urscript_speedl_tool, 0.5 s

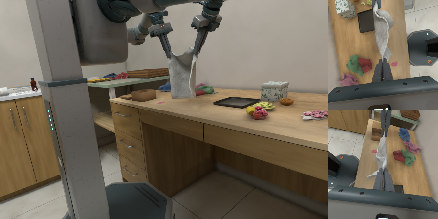R 157 -41 963, -25 77 58, 82 -15 55, 5. L 32 -37 1118, 26 96 -4, -74 18 -64, 3. Base. Camera 962, -2 23 97, 100 9 0

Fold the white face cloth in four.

speedl(in_tool([-0.001, -0.001, 0.001, 0.00, 0.00, 0.00]), a=5) # right
rq_move(245) # right
speedl(in_tool([0.000, 0.001, -0.001, -0.01, -0.01, 0.00]), a=5) # left
rq_move(248) # left
set_base([0.000, 0.000, 0.000])
